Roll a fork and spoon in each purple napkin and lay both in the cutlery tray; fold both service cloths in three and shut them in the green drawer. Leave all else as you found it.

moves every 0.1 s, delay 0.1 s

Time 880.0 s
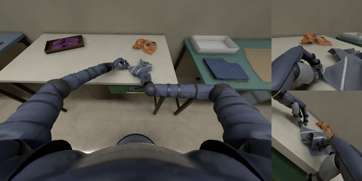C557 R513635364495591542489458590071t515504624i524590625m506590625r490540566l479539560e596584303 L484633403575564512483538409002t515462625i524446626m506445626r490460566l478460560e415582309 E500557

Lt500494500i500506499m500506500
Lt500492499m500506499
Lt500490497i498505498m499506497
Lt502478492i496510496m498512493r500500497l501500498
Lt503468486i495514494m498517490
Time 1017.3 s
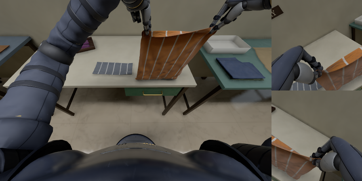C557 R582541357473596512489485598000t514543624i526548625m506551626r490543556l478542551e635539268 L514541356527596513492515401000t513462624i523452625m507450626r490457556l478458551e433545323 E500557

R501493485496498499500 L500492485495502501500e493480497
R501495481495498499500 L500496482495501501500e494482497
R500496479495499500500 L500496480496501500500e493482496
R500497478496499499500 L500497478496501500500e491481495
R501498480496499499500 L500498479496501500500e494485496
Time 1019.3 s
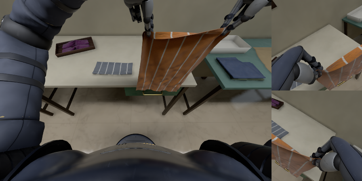C557 R582537342474597499486497599000t514543624i526548625m506551626r490543556l478542551e636538264 L514537341527596501489504401000t513462624i523452625m507450626r490457556l478458551e427530320 E500557

hold
hold
hold
hold
hold
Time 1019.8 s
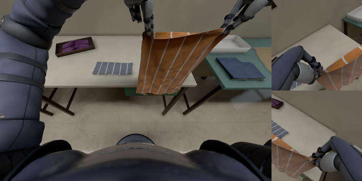C557 R582537342474597499486497599000t514543624i526548625m506551626r490543556l478542551e636538264 L514537341527596501489504401000t513462624i523452625m507450626r490457556l478458551e427530320 E500557

hold
hold
hold
hold
hold
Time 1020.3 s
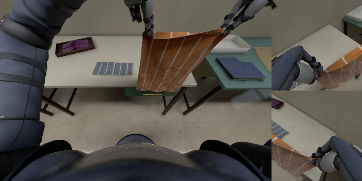C557 R582537342474597499486497599000t514543624i526548625m506551626r490543556l478542551e636538264 L514537341527596501489504401000t513462624i523452625m507450626r490457556l478458551e427530320 E500557

hold
hold
hold
hold
hold
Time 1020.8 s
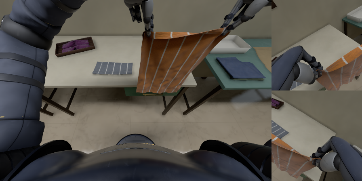C557 R582537342474597499486497599000t514543624i526548625m506551626r490543556l478542551e636538264 L514537341527596501489504401000t513462624i523452625m507450626r490457556l478458551e427530320 E500557

hold
hold
hold
hold
hold
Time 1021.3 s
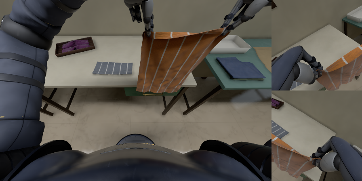C557 R582537342474597499486497599000t514543624i526548625m506551626r490543556l478542551e636538264 L514537341527596501489504401000t513462624i523452625m507450626r490457556l478458551e427530320 E500557

hold
hold
R500488503501500500500 L500488502501500501500
R500477506502500499500 L500477506e502479495
R500478509502500499500 L499478510502500501500e499476493
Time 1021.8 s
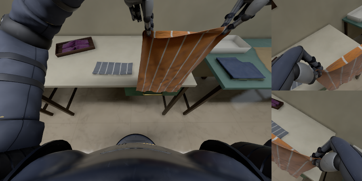C557 R582535342474597500486496599000t514543624i526548625m506551626r490543556l478542551e635537266 L514535342526597501489504401000t513462624i523452625m507450626r490457556l478458551e428529320 E500557

R499484514502501500500 L498484514503499501500e499485495
R499491522503501500500 L498492522503499500500e500494498
R499498531504501500500 L499498531504499499500
R499501541505501500500 L499500542504499499500
R499501548505501501500 L498502549504499500500
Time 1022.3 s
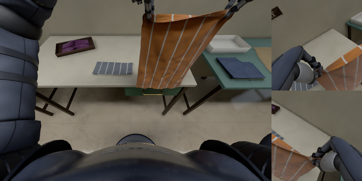C557 R582527353475597505487491599000t514543624i526548625m506551626r490543556l478542551e631534275 L514527352525596507490509401000t513462624i523452625m507450626r490457556l478458551e428522318 E500557

R499502551504501501500 L498502552505499500500
R499502552504501500500e481494528 L498502552505499499500
R499502551505501500500e480494526 L498502552505499499500
R499501549505502501500e478496526 L498503551505499499500
R499502544505502501500e479498524 L498503546505499499500
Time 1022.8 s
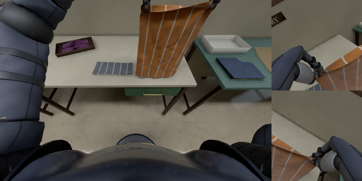C557 R581528381474596513488483598000t514543624i526548625m506551626r490543556l478542551e622532289 L513528380526596514492517402000t513462624i523452625m507450626r490457556l478458551e434525320 E500557

R499503537506501501500e484499517 L498503538506498500500
R500506525505501500500e491503509 L499506525505498500500
R500510513504502499500 L500511514504499500500
R500518504504501499500 L500520505504500501500
R500528499503500499500 L499529500503500502500
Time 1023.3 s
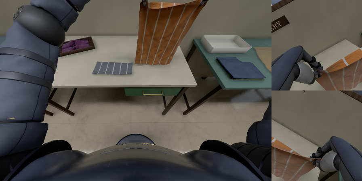C557 R581531398474594521491476597000t514543624i526547625m506551626r490543556l478542551e614532298 L513531398526594522494524403000t513462624i523452625m507450626r490457556l478458551e439527321 E500557

R500538498502500498500 L500538499502499502500
R500545499502501498500 L500545499502499502500e488521502
R500549498502501498500 L500550499502500502500
R500550497502500498500e513520486 L500551497502500502500
R500549496503500499500e512517486 L500549496502500502500e492531501
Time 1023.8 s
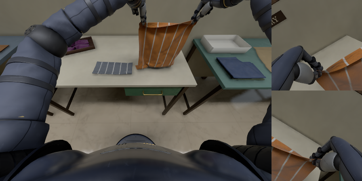C557 R581553398477594526491472595000t514543624i526547625m506551626r490543556l478542551e621543293 L513553398522594527494529404000t513462624i523452625m507450626r490457556l478458551e433538322 E500557

R500548494503500499500 L500547495503499502500
R500546492505501498500 L500546492505499502500
R500544489507501498500 L500544488507499502500
R500544485507501499500 L500544484507499502500
R501544481506501499500 L500543481506499502500e492527494
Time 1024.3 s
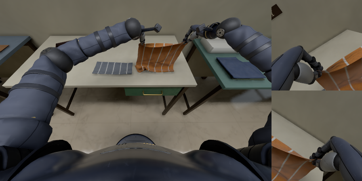C557 R581579395481592534491464593000t514543624i526547625m506551626r490543556l478542551e627553284 L513579394518592535494536407000t513462624i523452625m507450626r490457556l478458551e429555321 E500557

R501543479507501498500 L500543478506499502500e494524494
R500541478507501498500 L501542477507499502500e495525493
R500539478507501498500 L501540476508500502500e497527492
R500537478508501498500 L500538476509500502500e497529490
R500535478510501498500 L500536475512500501500e498530489
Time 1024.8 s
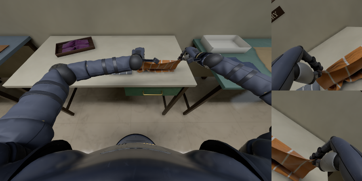C557 R581603384484587546491452587000t514543624i526547625m506551626r490543556l478542551e632564272 L513603383514587547494548413000t513462624i523452625m507450625r490457556l478458551e426570318 E500557

R501532478512502498500 L500534475515500501500e500530488
R501530477513502499500 L500532474517500501500e502530486
R500530475513502499500 L501531472518501501500e504529485
R500528475513502498500 L501529471518501501500e506528486
R501525476513502498500 L500526472518500501500e508526486
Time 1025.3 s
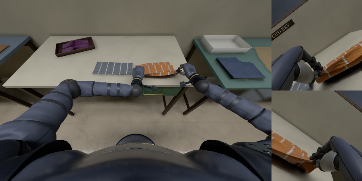C557 R581620372488576564492435575000t514543624i526547625m506551626r490543556l478542551e630582256 L513621369513570570492571430000t513462624i523452625m507450625r490457556l478458551e426587311 E500557

R501521478510501499500 L500523475517500500500e510524486
R501518480507501499500 L500520477516500499500e511521486
R501514483506501500500 L500518478515500499500e512519487
R501512484505500500500 L500516479514500498500
R501510485505500500500 L500514480514500498500
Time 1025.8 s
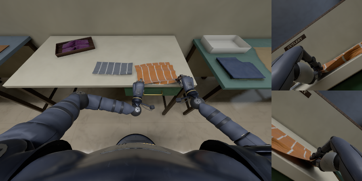C557 R581630361491563577493423563000t514543624i526547625m506551626r490543556l478542551e622599239 L513633356514545588493589456000t513463624i523452625m507450625r490457556l478458551e432600303 E500557

R501507487505500500500e495505487 L500513481514500498500e510522481
R500504491504500500500e497503492 L500507488510500499500e506517484
Re499501498 L499503496
hold
hold
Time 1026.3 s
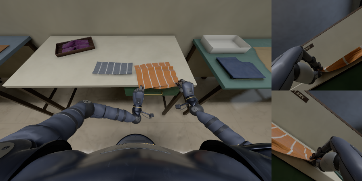C557 R581634355490558581493418557000t514543624i526547625m506551626r490543556l478542551e619601233 L514637348515526595496597474000t513463624i523452625m507450625r490457556l478458551e436608296 E500557

hold
hold
L499500500
L499502500t504477491i498508497m499508495r500500501l500501501e499505495
L500503500t503497497i501491501m500492499r500502504l500500503e498507492
L499502500t502516500i502478501m500477500r500502508l501502507e499506493
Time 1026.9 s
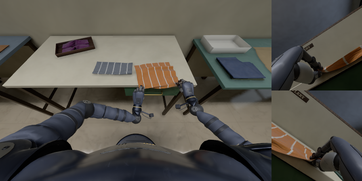C557 R581633355490558581493418557000t514543624i526547625m506551626r490543556l478542551e619601233 L514637348515526595496596474000t513463624i523452625m507450625r490457556l478458551e436609295 E500557

L499502500t501521500i500474500m499481500r500501505l501502505
Lt500520501m499482500r500500502l500501503
R500500500 L501501499t500509500i499490499m500492500r500500502l500500502
L501501499
L500501500i500499500r500500502
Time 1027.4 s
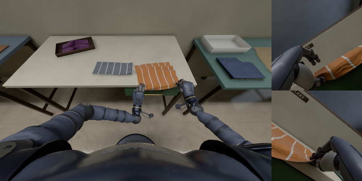C557 R582633355490558581493418557000t514543624i526547625m506551626r490543556l478542551e619601233 L514638348515526595496596474043t515482624i524424625m506424625r490459563l478460557e435610293 E500557

Lr500500502l501500501
hold
L500500499t500504500i500496500m500495500r500501501l500501501
L500500498t500506501i500494500m500494501
L500500496i500495500
L499501492m500498500
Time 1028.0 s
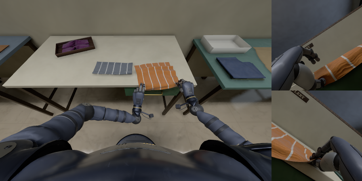C557 R582633355490558581493418557000t514543624i526547625m506551626r490543556l478542551e619601233 L514639348515526595496596474051t515486624i524420625m507420625r490460566l478461560e435611293 E500557

L499502489
L499502486
L500502483e498508490
L500503480e496511484
L499503479
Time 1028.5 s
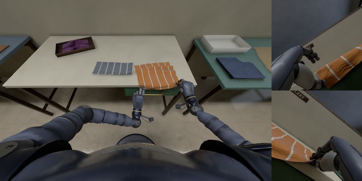C557 R582633355490558581493418557000t514543624i526547625m506551626r490543556l478542551e619601233 L513640341515526595496596474056t515489625i524418625m507418625r490460566l478461560e434613290 E500557

L499502487
L499501496
hold
hold
hold
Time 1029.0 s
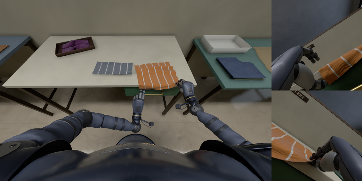C557 R582633355490558581493418557000t514543624i526547625m506551626r490543556l478542551e619601233 L513641335515526595496596474056t515489625i524418625m507418625r490460566l478461560e433615286 E500557

hold
hold
hold
L500497504492500501500t500506499i500494500m500494500
L500493507485499502500t500508499i500492500m500492500
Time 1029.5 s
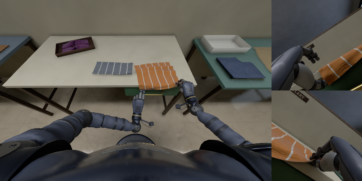C557 R582633355490558581493418557000t514543624i526547625m506551626r490543556l478542551e619601233 L513641335515526595496596474056t515489625i524418625m507418625r490460566l478461560e433615286 E500557

L500492508482499502500
L500492508482499502500t500503500
L500492509482499502500e491491509
L499493509482499502500
L500493509482500503500
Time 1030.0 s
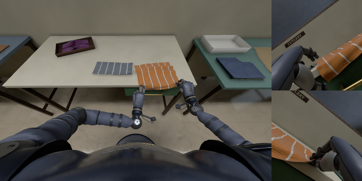C557 R582633355490558581493418557000t514543624i526547625m506551626r490543556l478542551e619601233 L513638339512556582493583444072t515497624i524410625m507410625r490460566l478461560e427612289 E500557

L500492509482500503500
L499493509482499502500
L500494509482499502500e501490512
L500495509484499502500
L500498508486500502500
